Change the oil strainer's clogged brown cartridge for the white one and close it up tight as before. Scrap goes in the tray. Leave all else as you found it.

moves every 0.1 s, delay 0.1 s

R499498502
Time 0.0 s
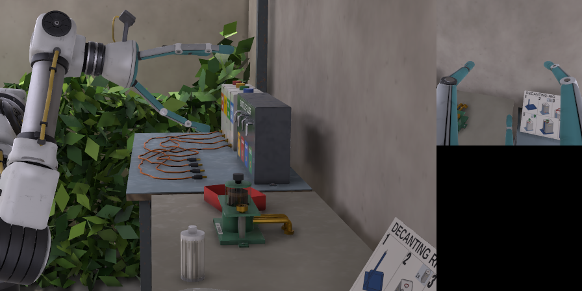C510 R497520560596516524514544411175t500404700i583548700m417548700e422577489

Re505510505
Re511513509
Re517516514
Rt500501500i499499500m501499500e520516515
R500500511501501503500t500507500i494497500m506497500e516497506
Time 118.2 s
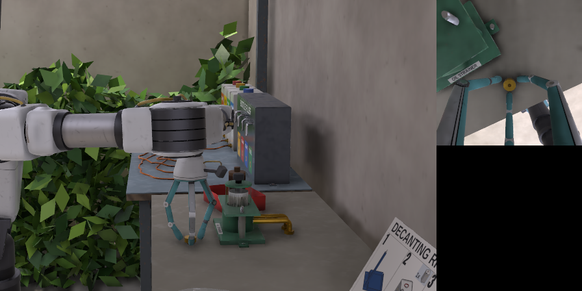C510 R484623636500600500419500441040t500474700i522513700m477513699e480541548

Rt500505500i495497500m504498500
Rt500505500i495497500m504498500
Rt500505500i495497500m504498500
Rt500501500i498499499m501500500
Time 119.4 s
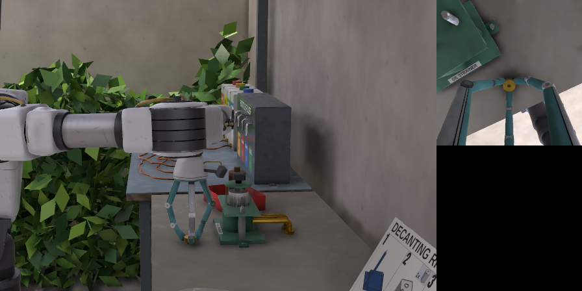C510 R484623636500600500419500441024t500482699i515509700m483510699e480541548

R499489501
R500477501
R501460501
R503447501
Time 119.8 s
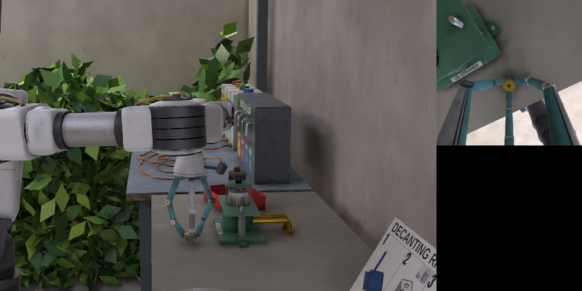C510 R484619636500600500419500441024t500482699i515509699m483510699e480540548

R510439502e496470501
R518436503t500510497i486492495m514492495
R531442505499500500500t500512496i484491494m516491494
R543453505t500513496i483490493m518490493
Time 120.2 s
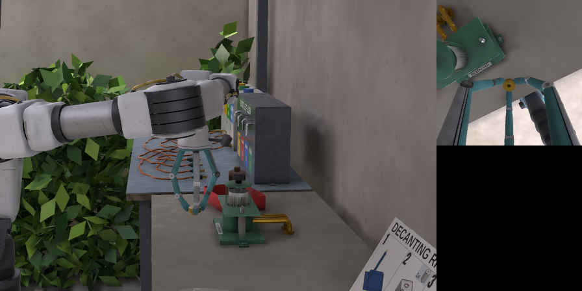C510 R487602637500600500419500441024t500482699i515509699m483510699e479532548

R555469506i483489493
R561483507
R558496507
R550506506
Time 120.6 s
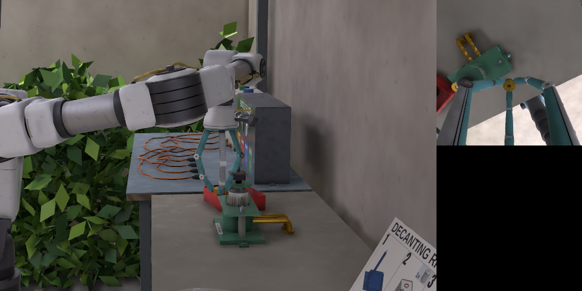C510 R504592638499600500419499441024t500482699i515509699m483510699e480528553

R534515504
R519520502
R508517501
Rt500508498i488493496m512493496
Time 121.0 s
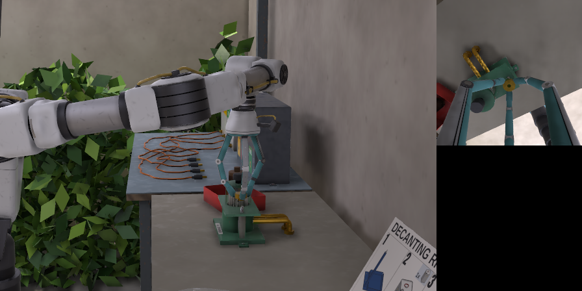C510 R515597639499600499419499441024t500482699i515509699m483510699e481530557

hold
hold
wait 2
R498499501
R498500501
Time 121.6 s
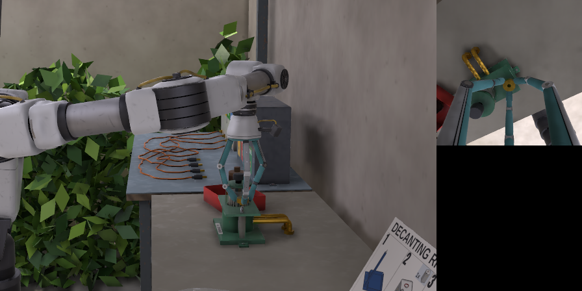C510 R515599639500600499419500441024t500482699i515509700m483510699e481532557

R498501501
R498502501
R498503501
R499504501
R499505501
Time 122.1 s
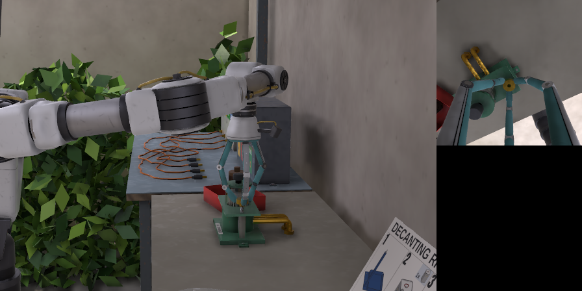C510 R515600639500600500419500441024t500482699i515509700m483510699e481532557

R499506501
R499506501
R499506501
R499505501
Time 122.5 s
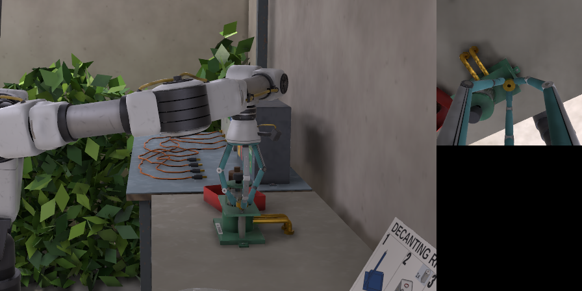C510 R515602639500600499419500441024t500482699i515509700m483510699e482533557

hold
Rt500510497i486492495m514492495
R499499501t500512496i484491494m516491494
Ri483490493m517491494
hold
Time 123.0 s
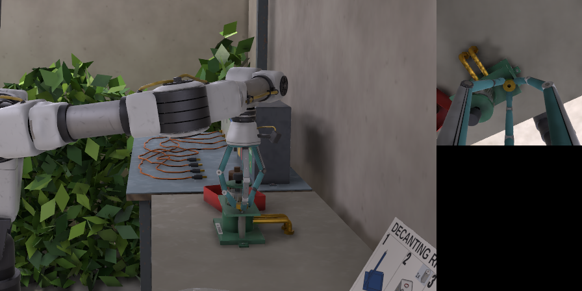C510 R515603639500600500419500441024t500482699i515509700m483510699e482534557

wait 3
Rt500509498i487492496m513493496
Rt500503499i496497499m504498499
Rt500499500i501500500m499500500
Rt500499500i501501500m499501500
Rt500498500i501501500m499501500
Rt500498500i502501500m498501500
Rt500495500i506503500m495502500
Rt500493500i507504499m494503500
Rt500494500
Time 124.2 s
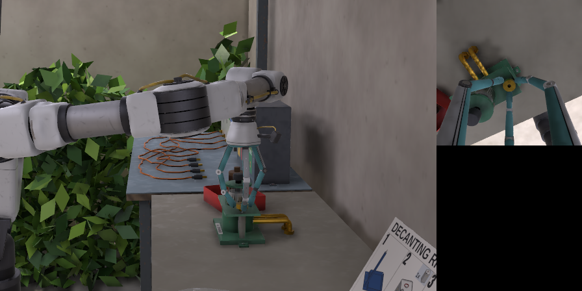C510 R515603639500600499419500441033t500478699i519511700m479512699e482534557

hold
hold
Rt500499500
R499499499
R500500487
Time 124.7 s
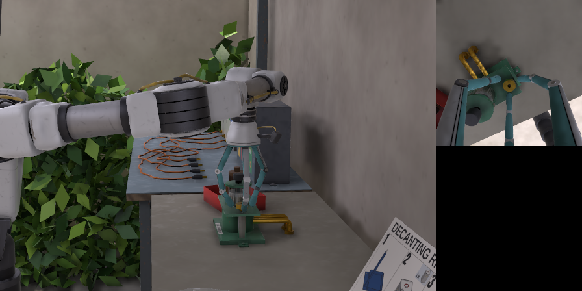C510 R515603639500600500419500441045t500471699i524514699m475514699e482534557

R504500477
R518500485
R529499505
R520499532
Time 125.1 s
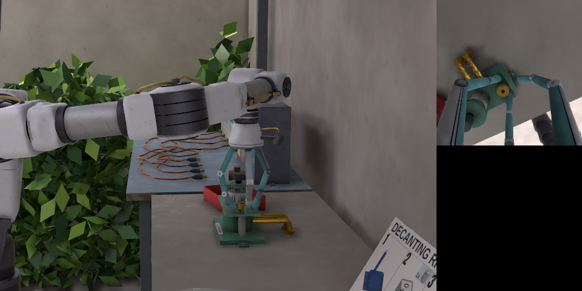C510 R518603634500600500419500441046t500471699i525514699m474516700e481534553

R501500549500501499500m503494499
R473500543m504482499
R453500522m507482498
R450498487m502497499
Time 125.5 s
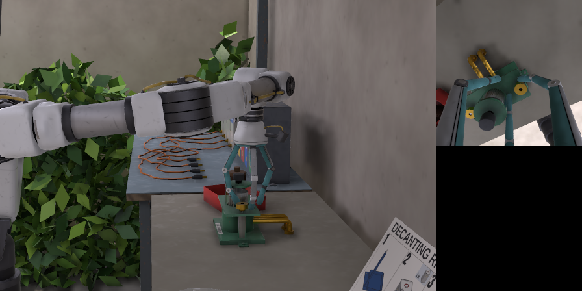C510 R518603646500600499419500442046t500471699i527513699m476515699e483534564

R462498460501500500500i494503500m498500500
R490498451i486509500
R523498456i491504500m499502501
R547500480i497503500
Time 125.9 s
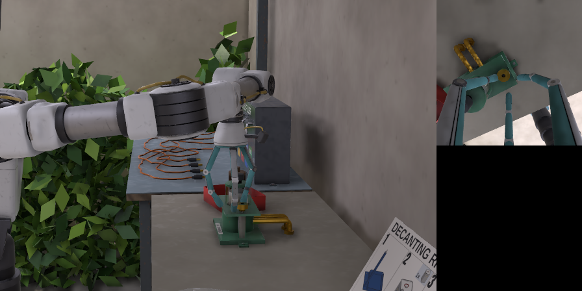C510 R509603638502600501419502441051t500461701i526512699m475513699e481534553

R550500507t500514498i500502500
R529499538t500504500
R502499554e508497552
R473499546t500499500m501489499
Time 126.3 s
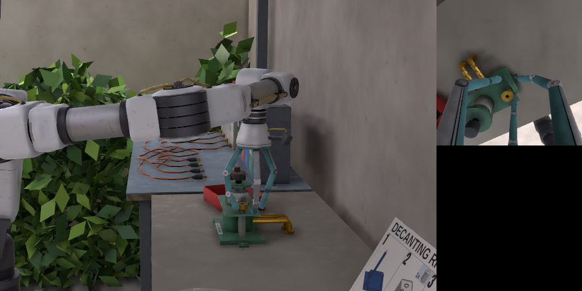C510 R521603637499600500419499441051t500473699i525515699m478533700e482535556

R454499526t500499500m501480499
R451499489m501493499
R462499461i492502499m499497500
R491499451i482509499m499500500
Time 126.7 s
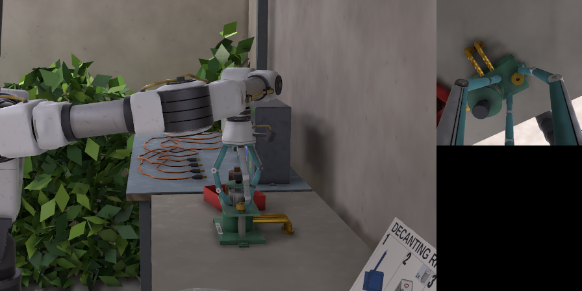C510 R511603644501600499419501441052t500472699i539510700m476513699e482534561

R524499456i491502499
R547500480i498501500
R550501506t500513498i501500500
R529499537t500504499
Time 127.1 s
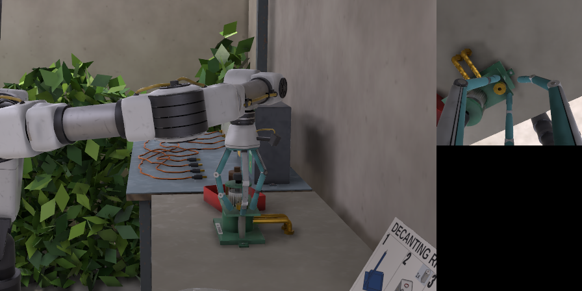C510 R516603633500600500419501441045t500470700i523515699m475514699e480535550

R502499554t500501500m500498500
R473499546t500499501m501489500
R454499526m501480500e500496503
R451499489t500499500m501493500e495496470
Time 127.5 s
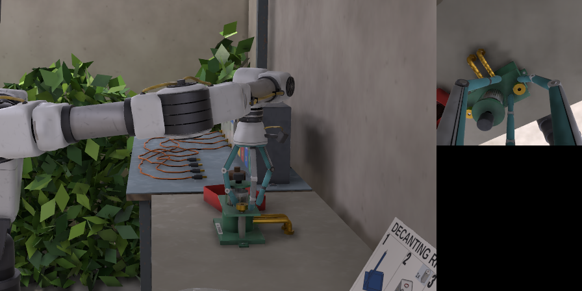C510 R518603645500600500419500441047t500472700i528514699m476518700e483535563

R462498461i492502500m499497500
R491498451i482509500
R524499456i491502500m499501500
R547501480i498501500
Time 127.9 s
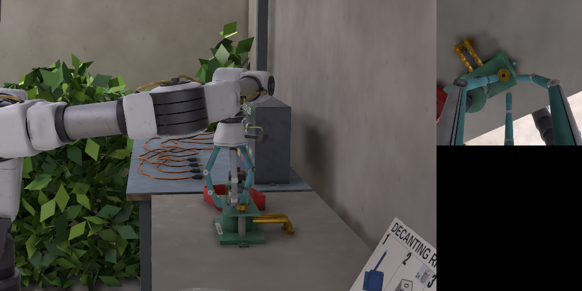C510 R509603638501600501419502441051t500462701i525514700m475514700e481534553

R550501506t500513498i501500500
R529499537t500504499
R502499554t500501500i501500500
R473499546t500499500i501500500m502489499
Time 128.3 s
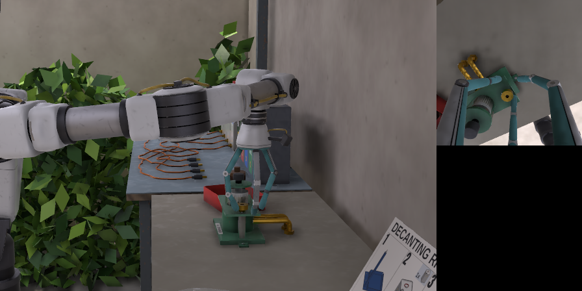C510 R521603637499600500419499441051t500473699i524515700m477533700e482535556

R454499526m503481499
R451499489m501494499
R463498461i492502499m498497500
R491498451i483507499m499500500e491500452
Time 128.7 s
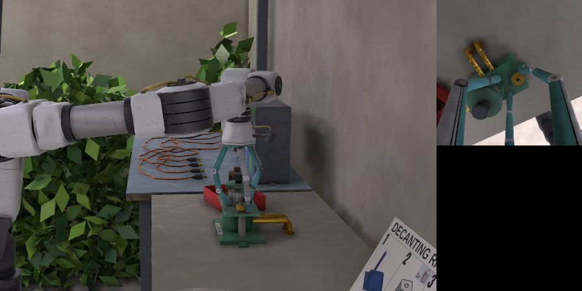C510 R513604645501600499419501441053t500472699i541505700m476515699e482534561

R524498456i491502499
R547500480i498502500
R550501506t500513498
R529499537t500504499m499500500
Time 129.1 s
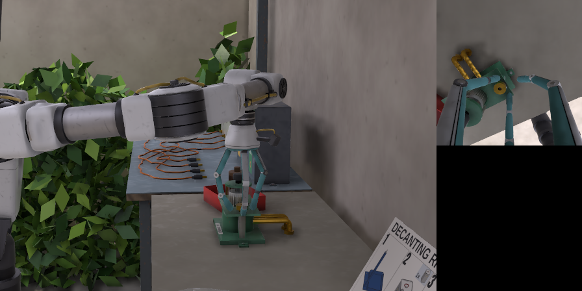C510 R517603633500600500419501441045t500470699i524515699m476514699e480534550

R502500554t500500501i501500500
R473499546t500499501m501489500
R454499526m502481499
R451499489m501494500
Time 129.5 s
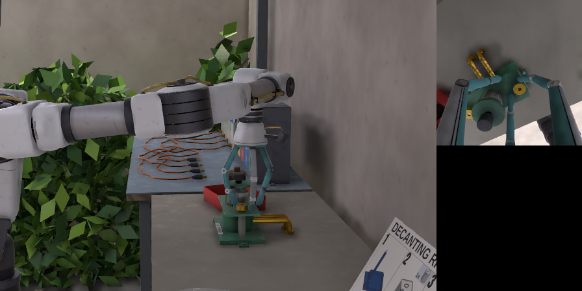C510 R518604645500600500419500441047t500472700i528514700m475518700e483535563

R462498460i492502499m499497500
R491499450i482510500
R524499455i491502499
R547501480t500504499i498501500
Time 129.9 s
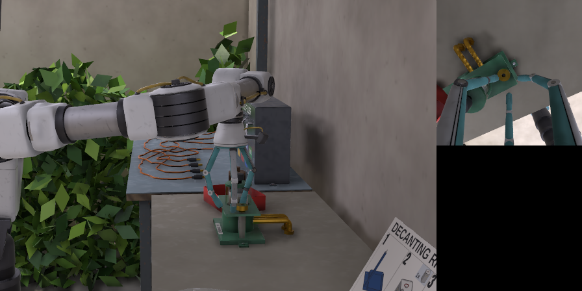C510 R508603639501600501419502441048t500467701i526514699m475514699e481534553

R550501506t500513498i501500500m500501500
R529499538t500504499
R502499554t500500499e508497552
R473499546t500499500m501489500
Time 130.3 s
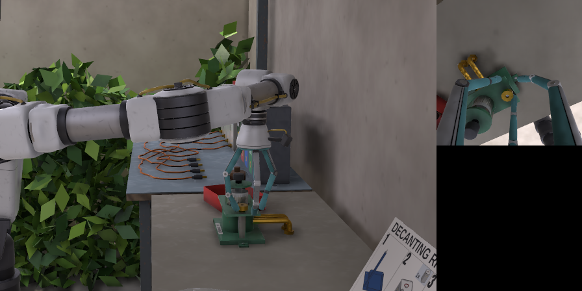C510 R521604637499600500419499441051t500473699i524515699m478533699e482536556

R454498526m501480499
R451499489m501493499
R462498460i492502499m499497500
R491499450i483507499
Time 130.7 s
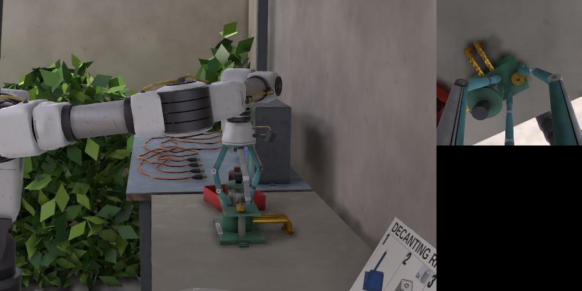C510 R511604644501600499419501441052t500471699i540509700m476514699e482534562

R524499456i491502499m499501500
R547501480i498502500
R550501506t500513498m500501500
R527499533i502500500
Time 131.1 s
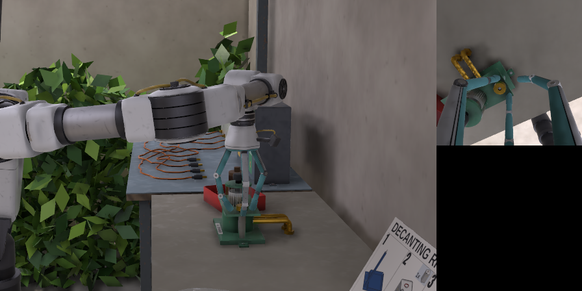C510 R516604633500600500419501441045t500470700i524514699m475514699e480535550

R500499545t500501500
R483499529t500499500
R478498506m500479499
R482499490m502493499
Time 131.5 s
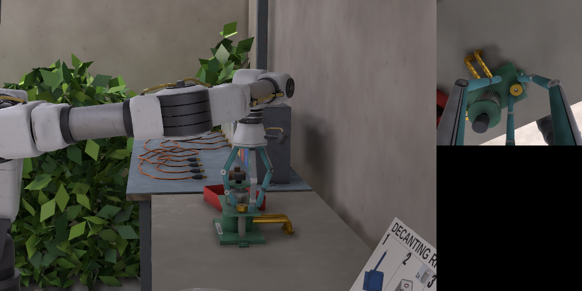C510 R518604643500600500419500441046t500472699i525514699m474516700e483536561

Rm500499500
hold
Rm499502500
Rm500501500
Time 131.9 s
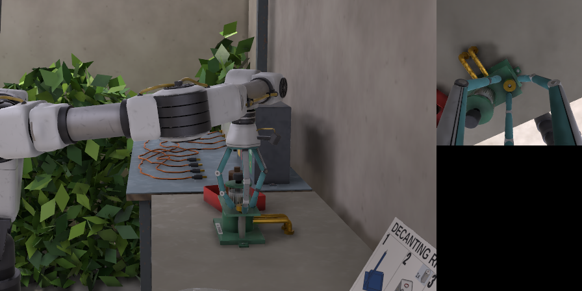C510 R515604639501600500419501442045t500472699i525514699m475513699e482535557

hold
R498499498
R500498487
R503498477
R517498485
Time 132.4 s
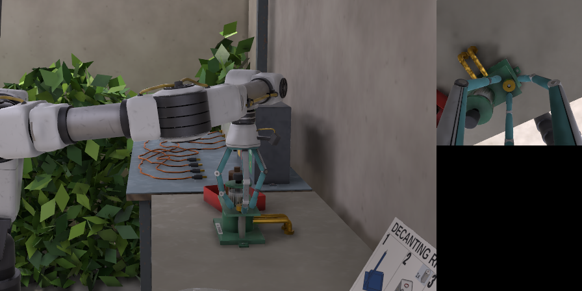C510 R515604639500600500419500442045t500472699i525514699m475514699e482535556

R529499504500500501500e503499517
R521499532
R501500548
R473499543500500499500m505484499
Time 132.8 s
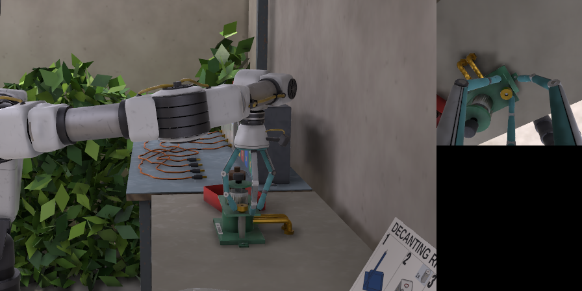C510 R520604636499600500419499442053t500472699i525514699m472529700e482535557

R453499522m508486498
R451498487m501498500
R462498460i492502500
R490498451i481511500m498502501
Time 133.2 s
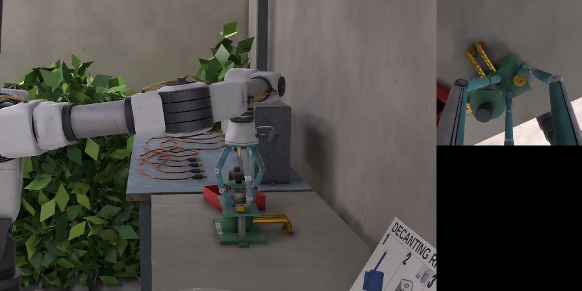C510 R513604645501600500419500441052t500472699i541504700m477512699e482534561

R523498456
R547501480i498501500
R553501504t500513499
R530500536i502499500
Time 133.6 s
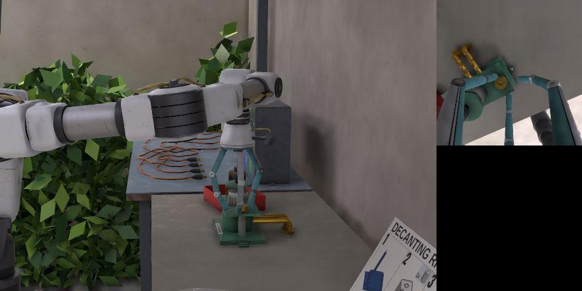C510 R514603634500600500419500441047t500468700i523515700m475514700e480535550

R502499554t500501500i501500500
R472499546t500499500m501486499
R453498528m495476500
R451499491t500499500m500491499
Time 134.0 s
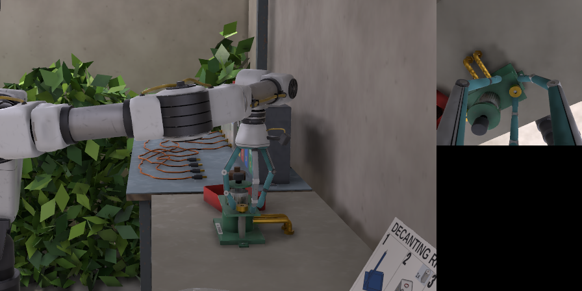C510 R519604643499600500419499441046t500472700i525514700m475520700e483536563

R462498461i491502499m500499500e491498449
R490498450i483509499m500502500
R522498455i487506499
R547500480i498502500
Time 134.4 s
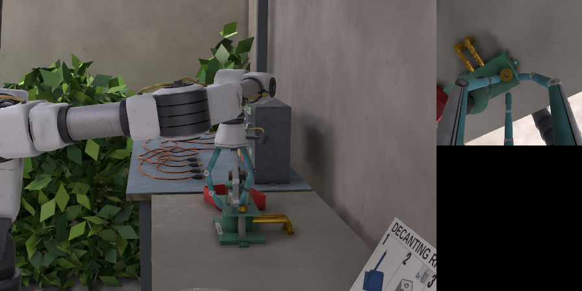C510 R508603639501600501419501441047t500467700i526512699m475513699e481535553

R556502501t500511498m500501500
R528500530t500506499i502500500
R500499544t500501500
R483499529t500499500i501500500m504491499
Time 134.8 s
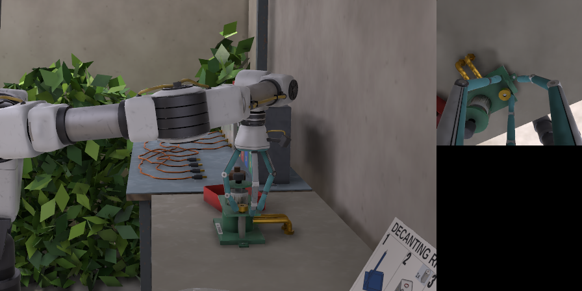C510 R520604634499600500419499441048t500472699i524514699m473522700e482536556

R478498507500497498500m501483499
R481498492500481499500m501491499
R488498488500465500500m498496500
R494499494500466500500m498500500
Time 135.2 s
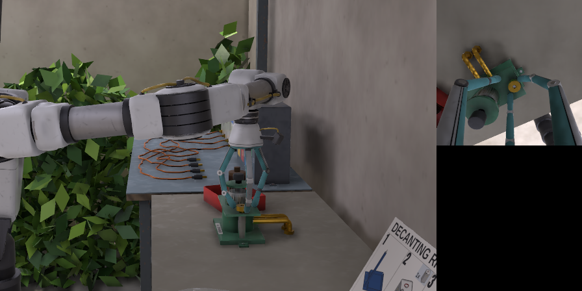C510 R516604641500600500422500438044t500471699i525514699m477515699e482535559

R498500498500477500500
R498499500500489500500
hold
hold
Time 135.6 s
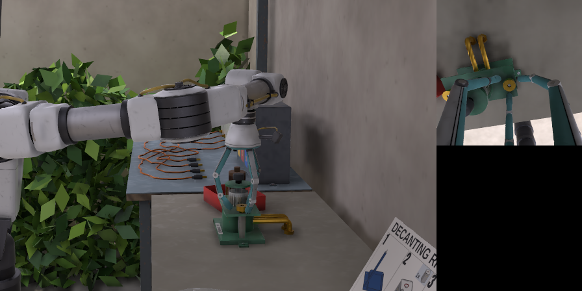C510 R515604639500600500442500418045t500471699i525514699m475514699e482536557

hold
R499499501t500502500i498499500m501499500
R500499501t500504500i496498500m503498500
Rt500504500i496498500
Rt500504500i496498500m503498500
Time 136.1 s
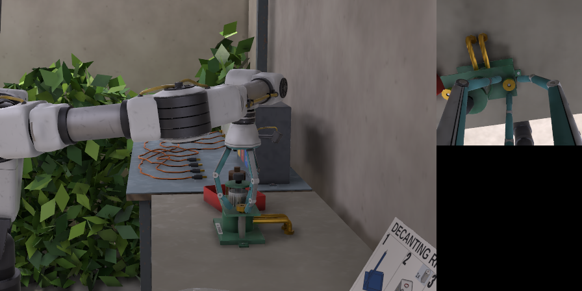C510 R515604639500600500444500417041t500473699i523513699m476514699e482536557

R499499501t500504500i496498500m503498500
Rt500504500i496498500m503498500
Rt500504500i496498500m503499500
Rt500504500i496497500m503499500
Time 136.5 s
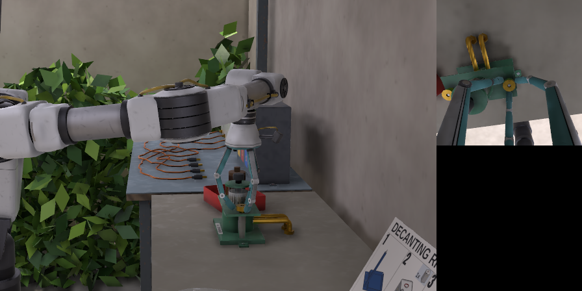C510 R515604639500600500444500417031t500479699i518511699m480511699e482536557

Rt500504500i500499500m503499501
Rt500499500i501500500m503498501
Rt500505498i492495497m506496498
Rt500515495i480488493m516491493
R499499501t500518494i476486491m520488491
Ri478487491m520489492
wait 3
R498498501500513500500
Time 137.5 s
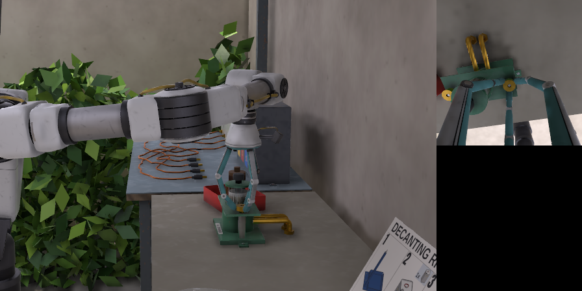C510 R515604639500600500444500417024t500482699i515510699m483509699e482536557

R498498501500526500500
R498498501500537500500
R499498501500542500500
R499498501500544500500t500519493i473488489m520484490e500496501
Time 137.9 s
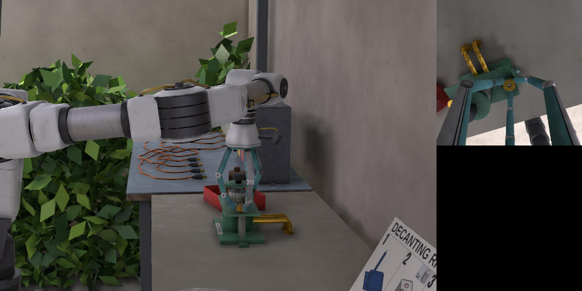C510 R515604639500600500425500433024t500482699i517507699m486511699e482536557

R499498500500542500500t500521492i469488487m522481489
R499498500500532500500t500523491i465487485m524479487
Rt500523492m523477488
Ri465490486m522476488
